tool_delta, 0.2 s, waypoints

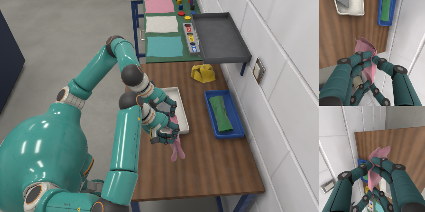R 39 733 522, 54 84 7, -84 54 -6, 0, tips 0 -7 144, 12 7 145, -12 7 146. L 33 731 625, 54 84 -1, 84 -54 4, 0, tips 0 8 144, 12 -8 145, -12 -7 145. Base. Camera 1045, -1 74 68, 100 1 0

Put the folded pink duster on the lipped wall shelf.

R495480466527500499500t500507497i500495498m500493497 L503519465472500501500t500493497i500505498m500505498 B500500500
